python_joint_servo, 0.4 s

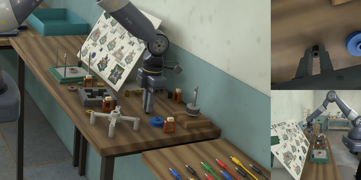R joints 15 56 73 0 51 -15, 571 -133 842, 0 0 -100, 1 -100 0, 15. Torso joints 518. Camera -128 -1303 1442, 45 81 -37, 89 -44 10
arm.servo_j([0.255, 0.978, 1.274, 0.000, 0.891, -0.268])
arm.gripper.move(0.015)
torso.move(0.518)

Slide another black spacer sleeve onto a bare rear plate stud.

arm.servo_j([0.251, 0.948, 1.280, 0.000, 0.915, -0.265])
arm.gripper.move(0.000)
